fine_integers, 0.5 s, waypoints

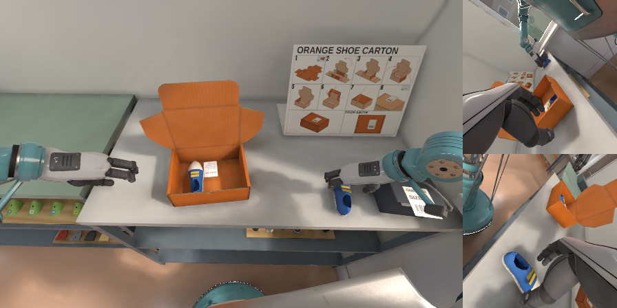R 344 -374 859, 13 -30 -94, 46 86 -21, 67, tips 15 5 125, 21 87 125, 4 87 126. L 415 200 950, 28 -17 -95, -1 98 -18, 37, tips 15 -21 124, 21 -72 125, 5 -73 125. Base. Head -10 52. Camera 152 -13 1330, 61 -11 -79, -17 -99 0
34430,-37447,85895,6630,28369,-3925,6701,1500,498,12459,2106,8682,12537,406,8717,12552,41475,19998,95050,-541,28499,-2576,3677,1519,-2075,12423,2087,-7229,12530,454,-7274,12522,0,0,0,-1730,9083

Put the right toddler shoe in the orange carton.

34409,-37470,82536,6722,28371,-3928,5122,1501,1237,12459,2102,7727,12537,410,7763,12556,41470,20006,95050,-541,28498,-2577,3658,1453,-2102,12404,2080,-7210,12500,458,-7328,12512,-7,12,0,-1706,9079
